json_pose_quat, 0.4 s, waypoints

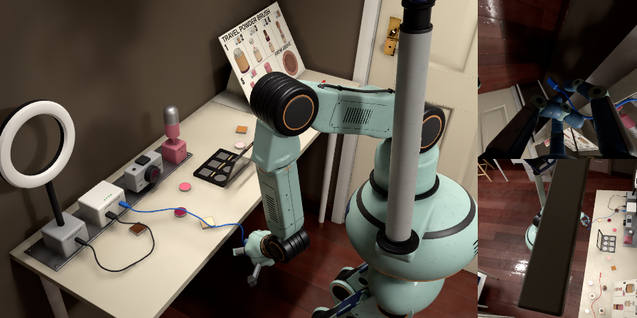R 267 234 71, 60 -30 -75, 74 -14 65, 28, tips 0 28 102, 17 10 147, -16 9 147. Base. Camera -201 1034 1084, 42 -68 -60, -85 -53 0
{"arm": {"position": [0.267, 0.234, 0.071], "rotation": [0.321, 0.740, 0.570, 0.155], "gripper": 0.028, "thumb": [0.000, 0.028, 0.102], "index": [0.017, 0.010, 0.147], "middle": [-0.016, 0.009, 0.147]}, "base": [0.000, 0.000, 0.000]}

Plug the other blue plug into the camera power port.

{"arm": {"position": [0.282, 0.209, 0.049], "gripper": 0.027, "middle": [-0.017, 0.009, 0.147]}}
